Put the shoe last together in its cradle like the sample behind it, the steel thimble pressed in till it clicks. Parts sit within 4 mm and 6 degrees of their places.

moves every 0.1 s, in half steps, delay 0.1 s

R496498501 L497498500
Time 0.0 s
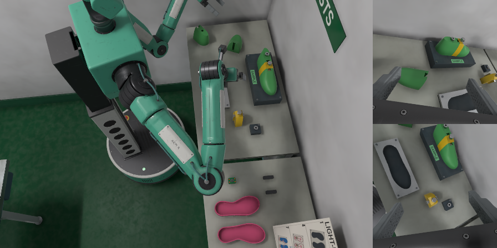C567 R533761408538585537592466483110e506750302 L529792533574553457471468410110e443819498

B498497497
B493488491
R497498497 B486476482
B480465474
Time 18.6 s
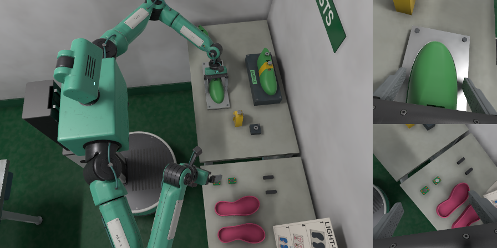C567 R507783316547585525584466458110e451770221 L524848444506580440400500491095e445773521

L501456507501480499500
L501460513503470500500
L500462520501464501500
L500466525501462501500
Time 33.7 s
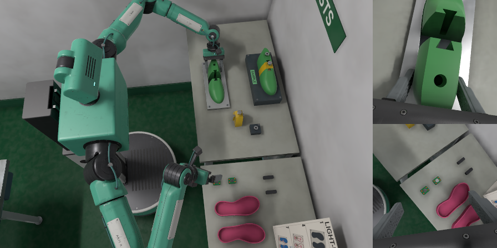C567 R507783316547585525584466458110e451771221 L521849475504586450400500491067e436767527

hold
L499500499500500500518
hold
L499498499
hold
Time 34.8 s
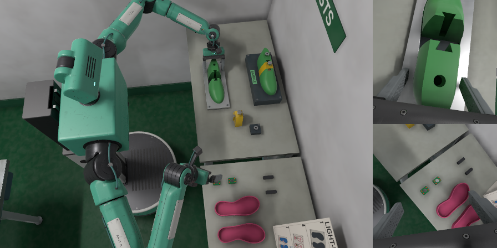C567 R507783316547585525584466458110e451771221 L521846475504586450400500491085e435767527

L511422465497488500500
L522426440496482499500
L530436419494478497500
L536446404492476497500e534488486
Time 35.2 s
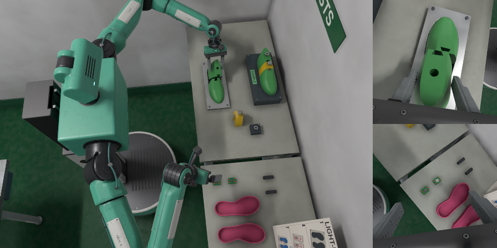C567 R507783316547585525584466458110e452771221 L524831466509585448402499482056e435763528

L536454399492474497500e541488482
L536462399492472497500e544492480
L525472423494478497500e536496482
L511486462e519498490
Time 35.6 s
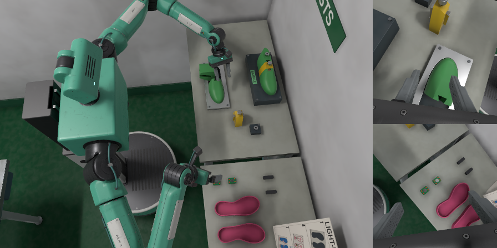C567 R507783316547585525584466458110e451770221 L532822446520582447407500464050e443760525

Le506500497
L497500503499500499500
hold
hold
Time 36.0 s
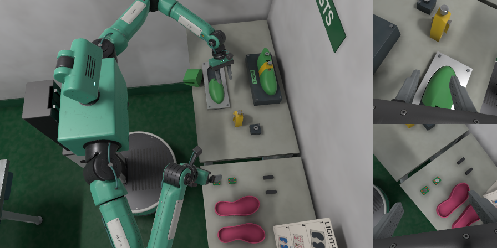C567 R507783316547585525584466458110e451771221 L533822443522581446408500461050e445760523

hold
hold
hold
hold
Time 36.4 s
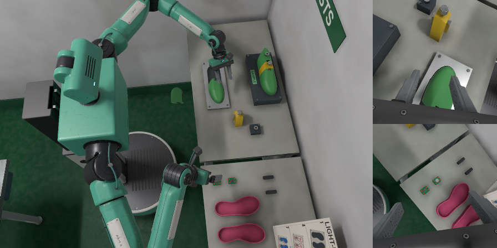C567 R507783316547585525584466458110e451771221 L533822443522581446408500461050e445760524

hold
hold
hold
hold
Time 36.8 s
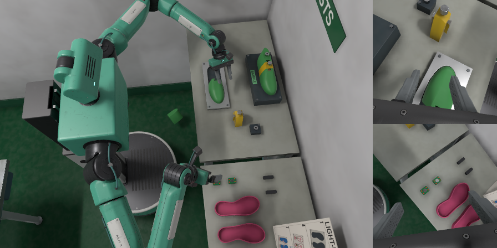C567 R507783316547585525584466458110e451771221 L533822443522581446408500461050e445760524

hold
hold
hold
hold
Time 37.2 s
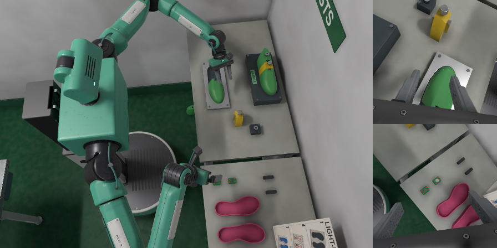C567 R507783316547585525584466458110e451771221 L533822443522581446408500461050e445760524

hold
hold
hold
hold
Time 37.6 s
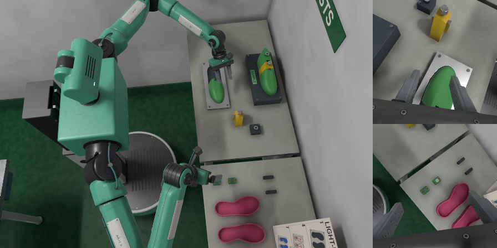C567 R507783316547585525584466458110e451771221 L533822443522581446408500461050e445760524

hold
hold
hold
hold
hold
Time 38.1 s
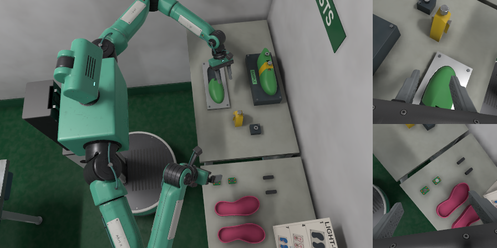C567 R507783316547585525584466458110e451771221 L533822443522581446408500461050e445760524

L479502512500496500540
L454508527499492499540
L430514543497488497540
L416516551496486499528
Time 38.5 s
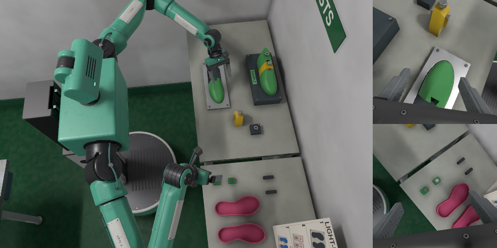C567 R507783316547585525584466458110e451771221 L527823447525581447409500458093e440760526

L407520556497484500500
L407520556496482499500
L407520556496482499500
L408520555497482497500
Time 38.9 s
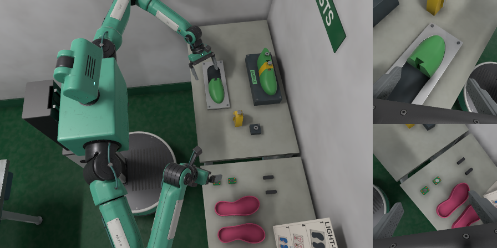C567 R507783316547585525584466458110e451771221 L508827459533579448415500447110e417759533

L408520555497480497500
L408522555496480499500
L407522556496480499500
L408522555497480497500
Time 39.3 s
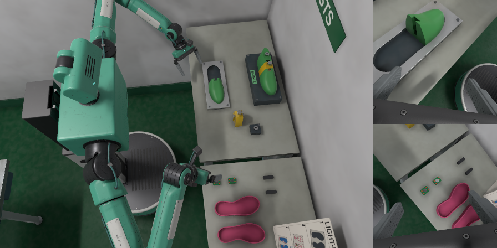C567 R507783316547585525584466458110e451771221 L489832471541577452424500435110e392754535

L408522555497480497500e394468483
L410524556497482497500e401474476
L410524556497482497500e407476470
L410526556497482497500e409480466
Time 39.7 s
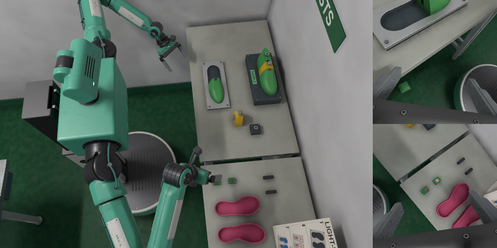C567 R507783316547585525584466458110e451771221 L470837483550575457434500425110e370748531

L410528556499484499500e409494460
L416530554499486499500
L433530540499488499500
L454524525499492499500
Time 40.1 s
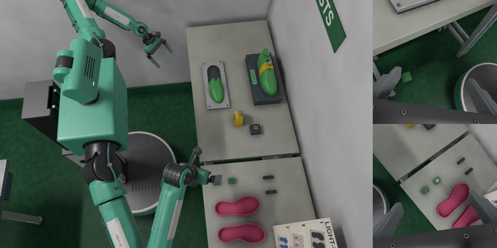C567 R507783316547585525584466458110e452771221 L452843494556573462444500417110e350746523

L477514514
hold
L499500499
hold
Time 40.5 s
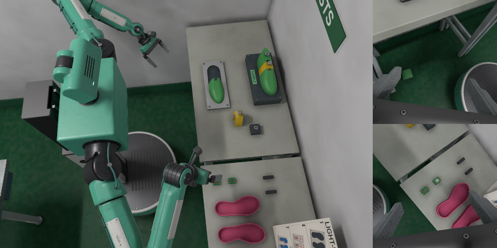C567 R507783316547585525584466458110e452771221 L448846496557573463445500416110e344748519

hold
L499498501
L499502504503500500500
L498506510504498501500
L498508516506498503500
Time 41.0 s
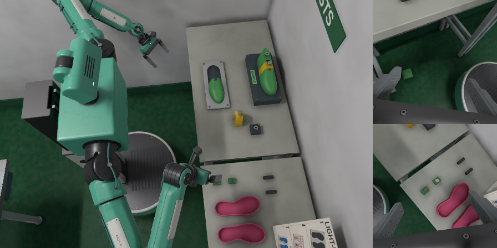C567 R507783316547585525584466458110e452771221 L447846497557573463445500416110e344748520

L498512521508498503500
L500514525511500503500
L499518528513500504500
L501520530514500506500e542476521
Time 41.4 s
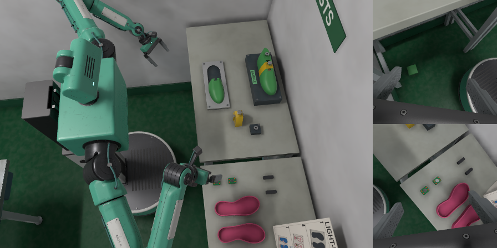C567 R507783316547585525584466458110e452771221 L447849501556577468446504416110e348746522

L502524531515500505500e546476522
L505526531514500503500e549482522
L508528531514500500500e555488522
L509530527514502500500e555488522
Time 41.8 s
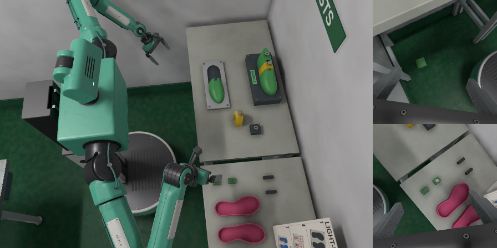C567 R507783316547585525584466458110e452771221 L448854508553581476446511417110e357742526

L512534521514504500500
L514536517513504499500
L514540509510504496500
L513542502506504494500
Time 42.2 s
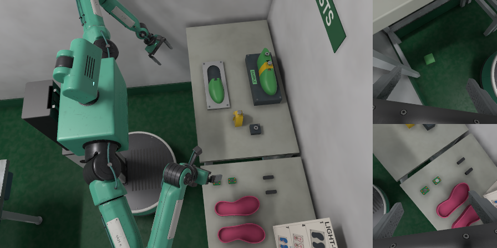C567 R507783316547585525584466458110e452771221 L451861513553583483444519419110e369741530

Re501500499 L511544492504506493500e553526515
Re501500499 L509548483502506493500e558530514
L506552475497506491500e555538511
L503554466494506491500
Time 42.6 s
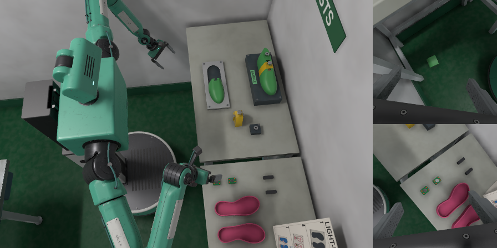C567 R507782316547585525584466458110e451771221 L454871511556581483442524422110e380746534

L497552459492506491500
L490552452489504491500
Re503502500 L484550446487502490500e521558499
L478548443486502491500e510562496
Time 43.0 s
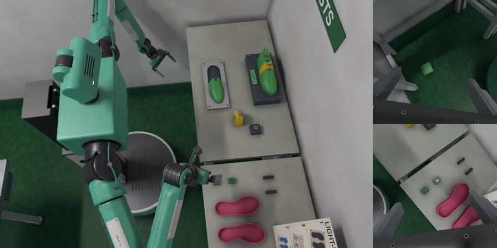C567 R507783316547585525584466458110e451770221 L454883503560576476440523423110e389756535

L469548436483502491500e504566493
L463544436480500491500e500560492
L461538440480500491500e495560489
L460532444482498493500e489552488
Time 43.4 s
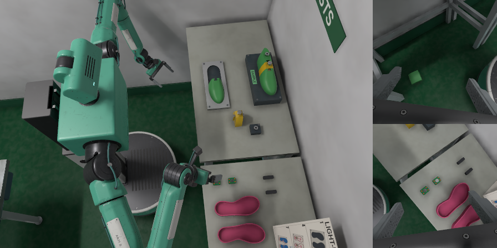C567 R507782316547585525584466458110e451770221 L449893491564569467440518422110e391769534

L457528447482498495500e485548487
L457522450483498497500e482542487
L457518455485498495500e479538487
L461516460485496495500e479536487
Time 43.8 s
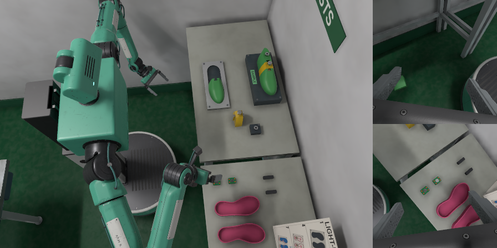C567 R507783316547585525584466458110e451770221 L441899480568561459442510419110e388779531

L464512465486496497500e480528488
L468508473490498498500e482522490
L471506475492498497500e485520490
L476504481493498498500e487514493
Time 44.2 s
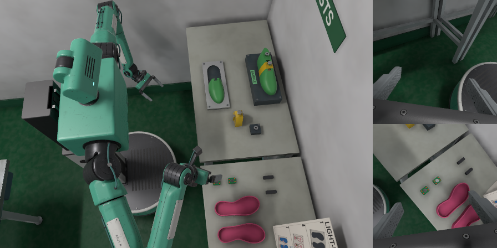C567 R507783316547585525584466458110e451770221 L433902472570555455444503417110e383786528

L483502486494498500500
L490502493
hold
hold
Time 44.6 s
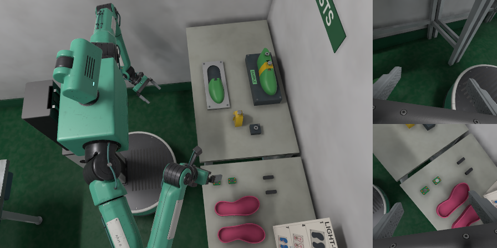C567 R507783316547585525584466458110e452770221 L430903469571553453445500416110e381788527

hold
hold
hold
L500498500
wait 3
B500500497
B498502487
B496504472
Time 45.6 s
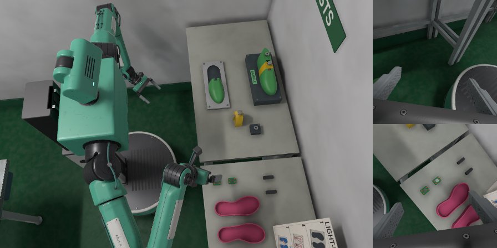C567 R506783316547585525584466458110e451770221 L430903469571553453445500417110e382788527

B494507457
B493508444
B492510434
B492511429
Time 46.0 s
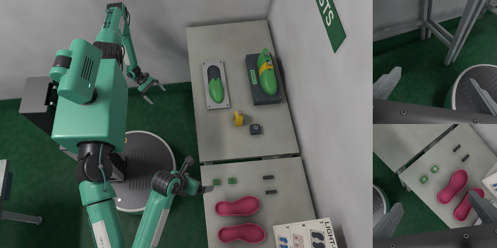C567 R497783304549585519579466448110e431770217 L439903466565553445436500423110e397788529

B491511427
L499500501 B492510428
B492510434
B493509443
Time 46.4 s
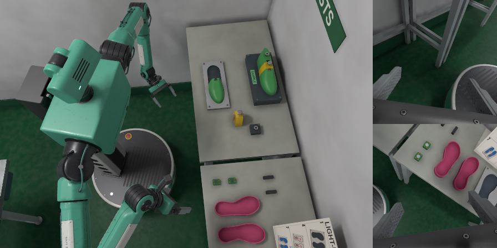C567 R476783287552585509566466433110e394770215 L454903457552553433421500439110e426788528

B494506456
B497504471
B499502487
hold
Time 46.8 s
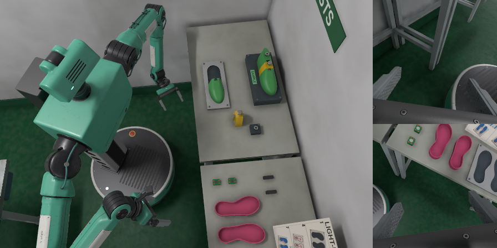C567 R462782279553585501556466425110e370770219 L462903450543553427413500450110e445788524

hold
hold
hold
R497500500
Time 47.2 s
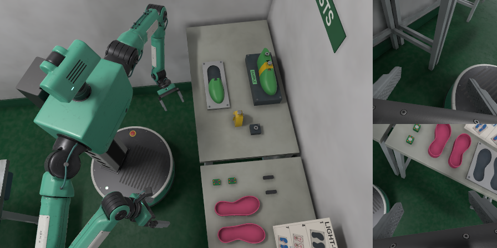C567 R461783278553585501556466424110e369770219 L463903450542553426413500450110e445788524

R499504501 L500504500
R499512501e503514500 L500512500e500512500
R497518500e503522500 L499518499e501520501
R499524499e503530500 L497524500e501526501
